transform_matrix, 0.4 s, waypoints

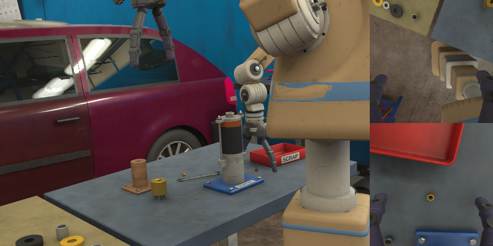R 284 -357 25, 0 0 -100, -91 40 0, 126, tips 0 -74 146, 0 73 147. L 301 239 426, 0 0 -100, 0 -100 0, 126, tips 0 75 146, 0 -74 147. Base. Camera -158 1050 470, 43 -88 -19, -90 -43 -7
right matrix: -0.404 -0.915 -0.001 0.284 -0.915 0.404 0.000 -0.357 0.001 0.001 -1.000 0.025; gripper: 0.126; thumb: 0.000 -0.074 0.146; index: 0.000 0.073 0.147
left matrix: 1.000 0.000 -0.001 0.301 0.000 -1.000 0.002 0.239 -0.001 -0.002 -1.000 0.426; gripper: 0.126; thumb: 0.000 0.075 0.146; index: 0.000 -0.074 0.147
base: 0.000 0.000 0.000

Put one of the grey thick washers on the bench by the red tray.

right matrix: -0.404 -0.915 -0.001 0.288 -0.915 0.404 0.000 -0.340 0.000 0.001 -1.000 0.073; gripper: 0.103; thumb: 0.000 -0.060 0.146; index: 0.000 0.058 0.147
left matrix: 1.000 0.000 0.000 0.301 0.000 -1.000 0.001 0.239 0.000 -0.001 -1.000 0.426
